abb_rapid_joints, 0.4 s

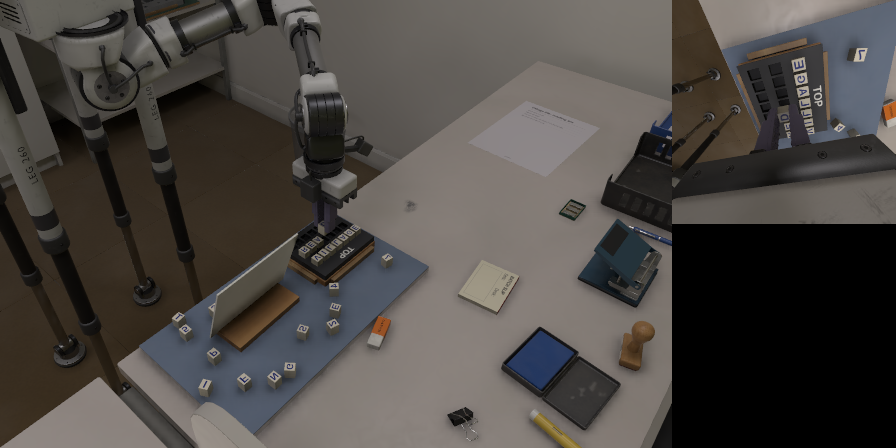R joints -67 106 96 113 -103 -78 -128, 689 84 830, 0 0 -100, 100 -9 0, 15. Torso joints 542. Camera 1153 -535 1494, -44 62 -65, 81 58 1
MoveAbsJ [-66.6,106.5,96.5,112.6,-103.1,-77.8,-128.3], vmax, fine, tool0;
g_MoveTo 15.0;
Set_torso [542.2];

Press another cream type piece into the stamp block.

MoveAbsJ [-66.5,105.8,97.1,112.6,-102.5,-77.4,-128.4], vmax, fine, tool0;
g_MoveTo 0.0;
